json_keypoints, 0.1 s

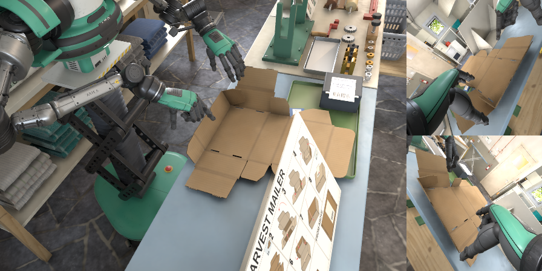R 441 -144 143, 20 -1 -98, 89 42 18, 72, tips 15 -12 123, 15 105 124, 6 44 75, -10 40 67, -22 38 61. L 451 89 150, 21 -2 -98, -83 53 -19, 96, tips 15 12 123, 21 -101 126, 4 -106 125, -12 -107 122, -28 -102 103. Base. Camera 778 -721 784, -32 61 -73, 92 39 -9
{"right": {"points": [417.3, -142.9, 260.2, 400.5, -163.3, 134.5, 482.2, -124.9, 150.8], "thumb": [15.4, -12.1, 123.1], "index": [15.2, 105.5, 123.8], "middle": [6.1, 43.9, 75.1], "ring": [-10.1, 40.1, 67.0], "little": [-21.5, 38.1, 61.5]}, "left": {"points": [426.1, 92.4, 267.7, 403.4, 119.9, 139.3, 499.6, 59.0, 161.7], "thumb": [15.3, 11.9, 122.7], "index": [20.8, -101.2, 125.6], "middle": [4.1, -106.3, 125.5], "ring": [-12.2, -107.0, 121.7], "little": [-27.7, -102.4, 103.3]}, "base": [0.0, 0.0, 0.000]}

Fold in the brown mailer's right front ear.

{"right": {"points": [407.9, -151.7, 255.4, 393.8, -170.5, 131.1, 463.6, -134.1, 143.3], "thumb": [15.4, -0.1, 124.1], "index": [15.2, 98.5, 124.8], "middle": [5.9, 43.9, 74.7], "ring": [-10.1, 40.2, 67.0], "little": [-20.7, 38.3, 60.4]}, "left": {"points": [422.7, 89.8, 262.2, 403.5, 108.2, 133.9, 492.6, 56.9, 156.4], "thumb": [15.3, -2.1, 124.7], "index": [20.8, -96.2, 125.6], "middle": [4.1, -98.4, 125.5], "ring": [-12.2, -99.1, 121.7], "little": [-27.7, -95.4, 107.3]}}
